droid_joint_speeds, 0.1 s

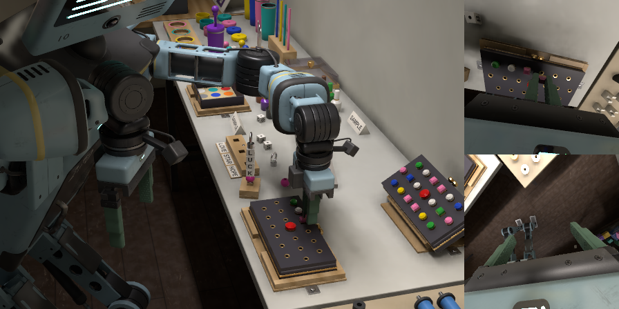R joints 24 118 34 131 -53 89 -129, 332 -314 260, 0 0 -100, 0 -100 0, 110. L joints 117 8 -84 71 85 -94 90, 571 6 82, 0 0 -100, 45 -90 0, 13. Torso joints 355. Base. Camera 670 -1060 827, -20 84 -50, 97 24 0

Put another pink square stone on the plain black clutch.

[0.00, 0.00, 0.00, 0.00, 0.00, 0.00, 0.00, 0.00, -0.11, -0.01, -0.04, -0.02, -0.09, 0.09, -0.01, 1.00, 0.000, 0.000, 0.000, 0.00]
